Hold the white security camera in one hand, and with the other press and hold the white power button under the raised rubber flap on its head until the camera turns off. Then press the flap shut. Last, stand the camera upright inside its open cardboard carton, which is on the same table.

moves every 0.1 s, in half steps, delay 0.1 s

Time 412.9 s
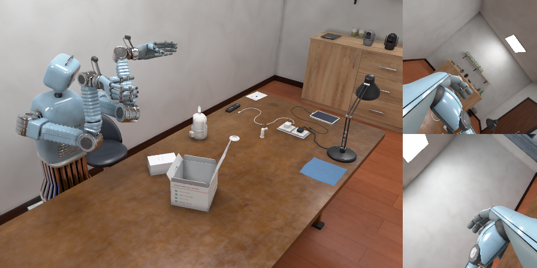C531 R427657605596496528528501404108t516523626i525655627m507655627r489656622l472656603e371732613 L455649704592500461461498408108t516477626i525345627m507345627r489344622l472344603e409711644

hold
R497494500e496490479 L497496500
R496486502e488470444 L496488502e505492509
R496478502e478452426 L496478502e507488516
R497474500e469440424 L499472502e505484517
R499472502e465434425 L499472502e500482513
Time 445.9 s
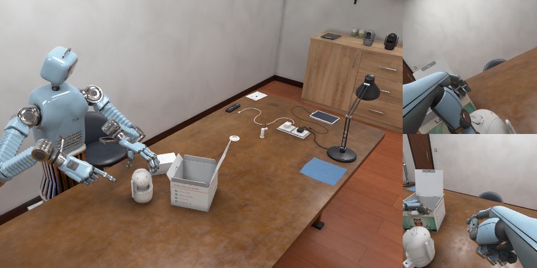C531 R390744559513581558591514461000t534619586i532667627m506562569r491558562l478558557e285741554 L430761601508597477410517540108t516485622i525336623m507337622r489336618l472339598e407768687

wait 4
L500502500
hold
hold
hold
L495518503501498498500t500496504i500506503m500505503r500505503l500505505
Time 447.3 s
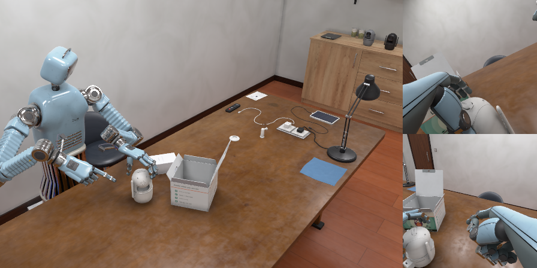C531 R390744559513581558591514461000t534619586i532667627m506562569r491558562l478558557e285741554 L428771601508597478409517538108t516478626i525343627m507342626r489341621l472344603e403772690

L499518502t500499500i500504501m500502500
Lt500493502i500508503m500505501
Lt500501500i500499500m500501500
Lt500502499i500497499m500499500
Lt500501499i500503498m500506500r500506500l500503503
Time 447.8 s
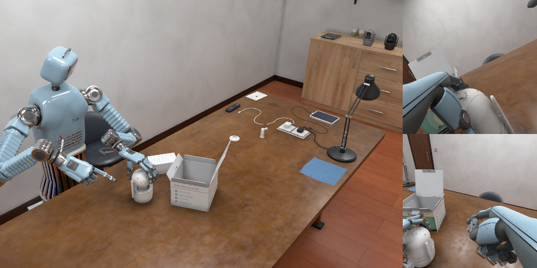C531 R390744559513581558591514461000t534619586i532667627m506562569r491558562l478558557e285741554 L428776601508597478409517538108t516473628i525349629m506347627r489344623l472344603e401774693

Lt500494501i500511499m500512500r500512500l500509503
Lt500491501i500511499m500512500r500512500
Lt500490500i500507500m500512500r500512500l500512500
Lt500488500i500497500m500500501r500505500l500504499
Lt500493502i500502501m500500501r500504500l500504500
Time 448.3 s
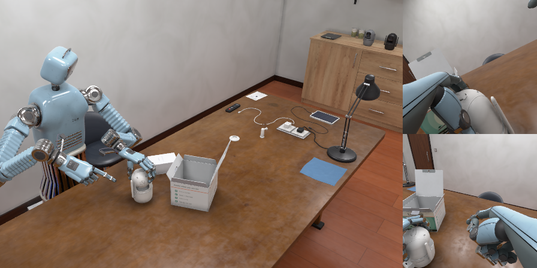C531 R390744559513581558591514461000t534619586i532667627m506562569r491558562l478558557e285741554 L428776601508597478409517538093t516468628i525357627m506358627r489358623l473355607e401774692

Lt500494501i500507502m500501501
Lt500489501i499514502m500509500
Lt500488501i499513502m500511500r500503500
hold
Lt500487502r500503500
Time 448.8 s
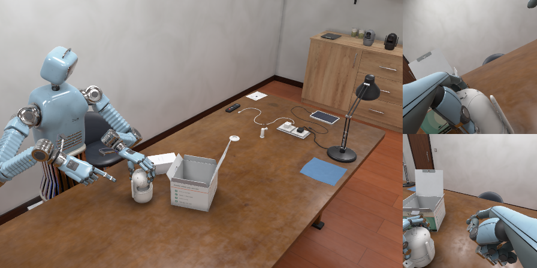C531 R390744559513581558591514461000t534619586i532667627m506562569r491558562l478558557e285741554 L428776601509597478409517538090t516464629i526358628m506356627r489361622l473359606e401774693

Lr500503501
Lr500504501
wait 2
L502480501
L502458501e517480483
L504430501e527468473
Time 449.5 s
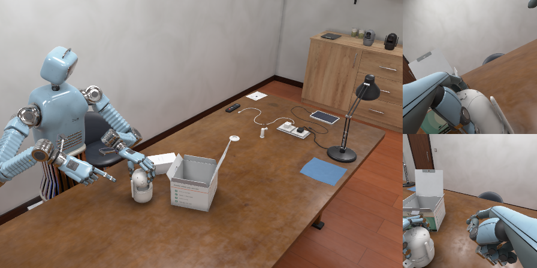C531 R390744559513581558591514461000t534619586i532667627m506562569r491558562l478558557e285741554 L428775601508597478409516538086t516461630i525360628m506358628r489363623l473359606e402774692

L510408503
L519398502500502497500
L523392503500504497500
L526392506500504500500
L527392504e538434466
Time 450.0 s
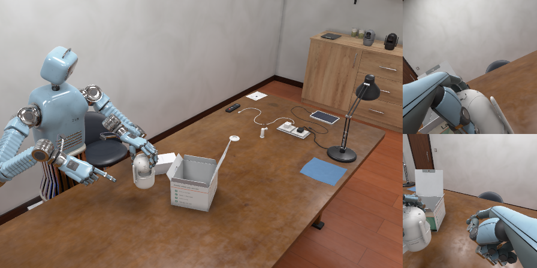C531 R390744559513581558591514461000t534619586i532667627m506562569r491558562l478558557e285741554 L433749602508597477410517540086t516462630i525360628m506358628r489363623l473359606e412760681

L537398505500502500500e537432476
L552406509500504497500
L572426512
L590450513498502499500
L600474514498502499500
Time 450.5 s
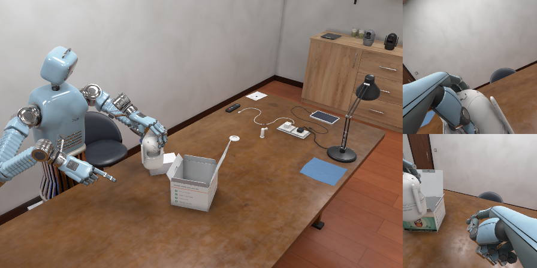C531 R390744559513581558591514461000t534619586i532667627m506562569r491558562l478558557e285741554 L445726603508597478411517542086t516462630i525360628m506358628r489363623l473359606e419746678

L605490516498502499500
L607498517500502497500
L605502516500502497500
L598502515
L590502513497500497500
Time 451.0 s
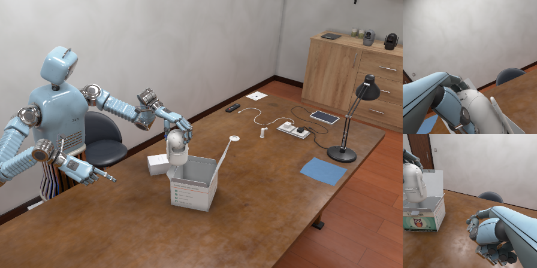C531 R391744559513581558591514461000t534619586i532667627m506562569r491558562l478558557e285741554 L474724607506597478412516545086t516462630i525360628m506358628r489363623l473359606e423740685

L572500512
L554500510500500497500
L527498504i498510501m501508500
L507498501500500497500
hold
